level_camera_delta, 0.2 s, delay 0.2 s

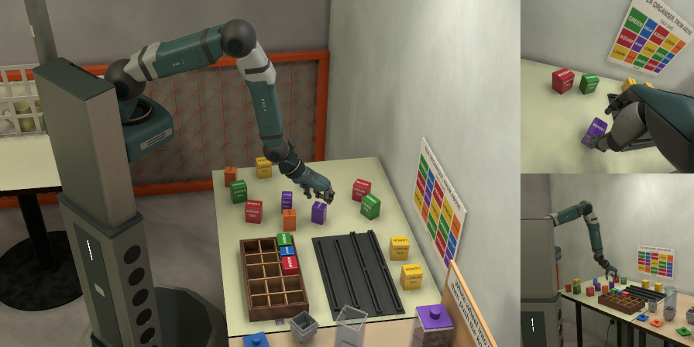R 160 1262 1539, 12 96 24, 90 0 -43, 31, tips 15 15 125, 15 78 125, 6 44 74. Base. Camera 1356, -1 60 80, 100 2 0

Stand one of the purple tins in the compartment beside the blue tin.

R500505500500500500501t500500500i500500500m500500499 B500500500
